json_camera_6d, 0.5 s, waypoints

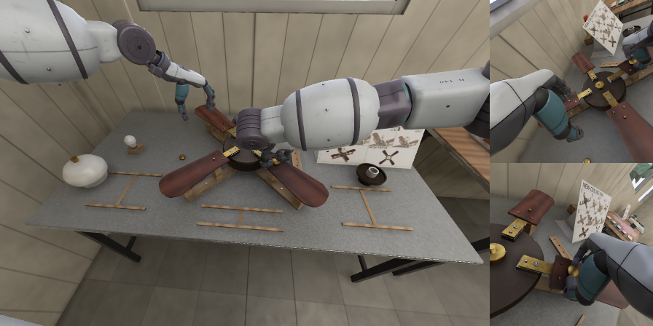R 117 2 655, 3 64 76, 89 -37 28, 13, tips 24 35 133, 26 80 135, 9 56 78. L -169 -189 629, 0 67 75, -76 49 -43, 78, tips 21 -9 153, 30 -107 155, 6 -108 154. Base. Camera 620, 0 -67 -75
{"right": {"position": [0.117, 0.002, 0.655], "rotation": [-0.461, -0.671, 0.581, 0.887, -0.367, 0.280], "gripper": 0.013, "thumb": [0.024, 0.035, 0.133], "index": [0.026, 0.080, 0.135], "middle": [0.009, 0.056, 0.078]}, "left": {"position": [-0.169, -0.189, 0.629], "rotation": [0.655, 0.564, -0.503, -0.756, 0.489, -0.435], "gripper": 0.078, "thumb": [0.021, -0.009, 0.153], "index": [0.030, -0.107, 0.155], "middle": [0.006, -0.108, 0.154]}, "base": [0.000, 0.000, 0.000]}

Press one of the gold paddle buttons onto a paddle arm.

{"right": {"position": [0.117, 0.004, 0.658], "rotation": [-0.462, -0.671, 0.580, 0.887, -0.368, 0.280], "gripper": 0.000, "thumb": [0.024, 0.037, 0.132], "index": [0.027, 0.076, 0.134], "middle": [0.009, 0.056, 0.078]}, "left": {"position": [-0.169, -0.189, 0.629], "rotation": [0.655, 0.564, -0.504, -0.756, 0.489, -0.435], "gripper": 0.078, "thumb": [0.022, -0.009, 0.153], "index": [0.030, -0.107, 0.155], "middle": [0.006, -0.108, 0.154]}, "base": [0.000, 0.000, 0.000]}
